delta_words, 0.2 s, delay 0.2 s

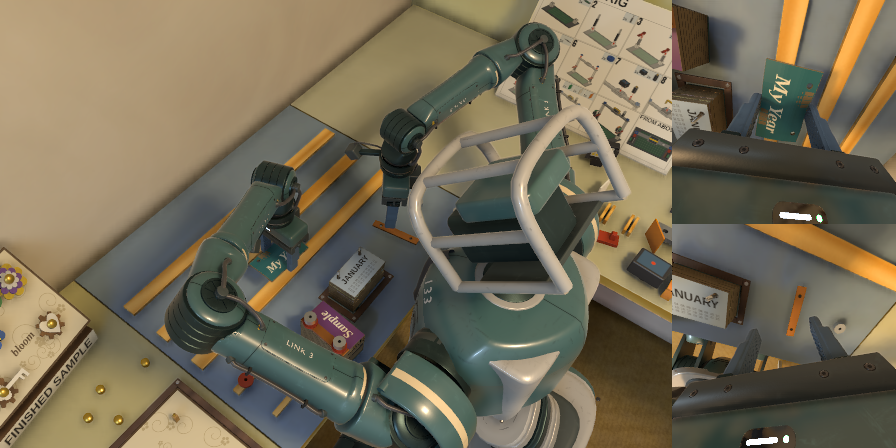R 133 952 782, 0 100 0, 8 0 100, 64. L -84 975 682, -1 100 0, -77 -1 64, 57. Base. Camera 1055, 2 79 61, 100 -3 0

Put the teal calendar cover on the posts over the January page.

R right 30 down 17 away 53 cw 23 L right 102 up 24 near 14 ccw 2 close 1 B500500500
